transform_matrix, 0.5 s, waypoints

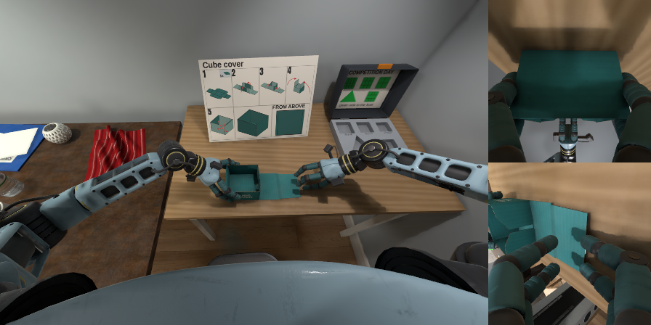R 378 -225 42, 3 71 -70, -3 -70 -71, 23, tips 19 -20 131, 19 19 131, -19 20 131, -19 -20 131. L 390 15 49, -2 -66 -75, 100 -4 1, 104, tips 19 60 132, 19 -60 133, -19 -60 133, -19 60 133. Base. Head -4 58. Camera 122 -6 597, 53 -4 -85, -7 -100 0
right matrix: 0.999 -0.030 0.032 0.378 -0.044 -0.702 0.711 -0.225 0.002 -0.711 -0.703 0.042; gripper: 0.023; thumb: 0.019 -0.020 0.131; index: 0.019 0.019 0.131; middle: -0.019 0.020 0.131; ring: -0.019 -0.020 0.131
left matrix: 0.033 0.999 -0.018 0.390 0.749 -0.037 -0.662 0.015 -0.662 0.008 -0.750 0.049; gripper: 0.104; thumb: 0.019 0.060 0.132; index: 0.019 -0.060 0.133; middle: -0.019 -0.060 0.133; ring: -0.019 0.060 0.133
base: 0.000 0.000 0.000
head: -0.069 1.012

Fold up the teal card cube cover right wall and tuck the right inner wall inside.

right matrix: 0.999 -0.036 0.038 0.378 -0.053 -0.702 0.711 -0.215 0.001 -0.712 -0.702 0.036; gripper: 0.024; thumb: 0.018 -0.020 0.131; index: 0.019 0.020 0.131
left matrix: 0.033 0.999 -0.018 0.390 0.748 -0.037 -0.662 0.015 -0.663 0.008 -0.749 0.078; gripper: 0.088; thumb: 0.019 0.035 0.135; index: 0.019 -0.020 0.134; middle: -0.019 -0.021 0.135; ring: -0.019 0.021 0.135
head: -0.069 1.011
